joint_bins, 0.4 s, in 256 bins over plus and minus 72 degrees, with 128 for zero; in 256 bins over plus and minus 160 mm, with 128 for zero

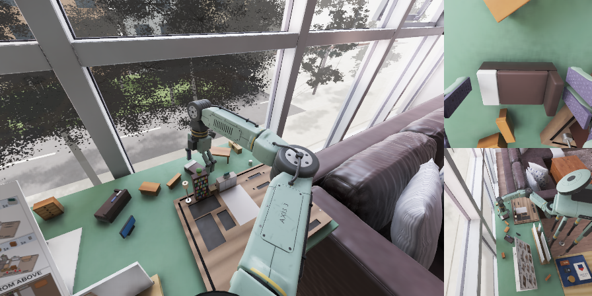R joints 39 95 -85 84 103 -95 -89, 779 56 37, -10 10 -99, -71 -71 0, 116. Torso joints 569. Base. Head -4 37. Camera 243 -6 532, 79 -6 -60, -7 -100 0

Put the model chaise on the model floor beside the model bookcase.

128 128 126 128 128 130 128 246 125 128 128 128 128 128
